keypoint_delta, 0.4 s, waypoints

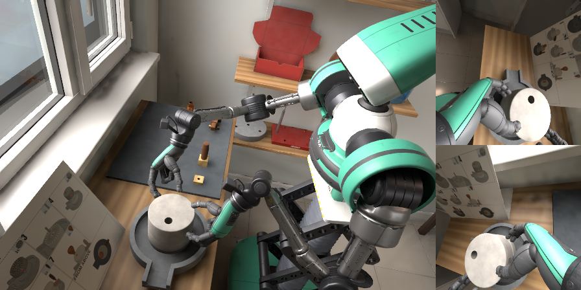R -49 695 588, 29 57 -77, -81 58 12, 64, tips 15 7 125, 24 85 125, 7 86 125, -10 40 66, -21 39 59. L 35 693 490, -72 56 40, 0 -58 81, 64, tips 15 -7 124, 24 -84 125, 6 -86 125, -10 -40 66, -21 -39 59. Base. Camera 849, 9 64 76, 99 -14 0

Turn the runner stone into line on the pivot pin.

R514500496491497491486502502t500500500i500501500m500499500r500500500l501500499 L491500493512498515502503508t500500500i500498500m500500500r500500501l500500502 B500500500
